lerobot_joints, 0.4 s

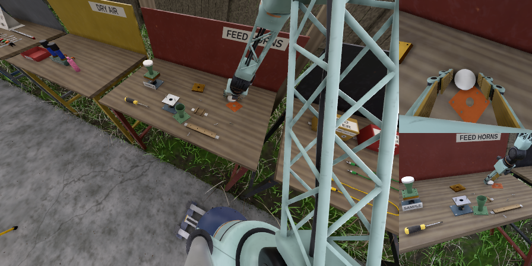R joints -27 46 115 23 -19 -12, 840 368 34, 58 15 -80, 26 -97 0, 83. Torso joints 143. Camera 44 242 710, 49 25 -84, 45 -89 0
{"j1.pos": -27.3, "j2.pos": 46.2, "j3.pos": 115.4, "j4.pos": 23.4, "j5.pos": -19.2, "j6.pos": -12.2, "grip.pos": 47, "t1.pos": 143.2}

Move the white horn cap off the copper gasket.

{"j1.pos": -27.3, "j2.pos": 46.6, "j3.pos": 115.5, "j4.pos": 22.7, "j5.pos": -19.7, "j6.pos": -11.6, "grip.pos": 35, "t1.pos": 143.4}
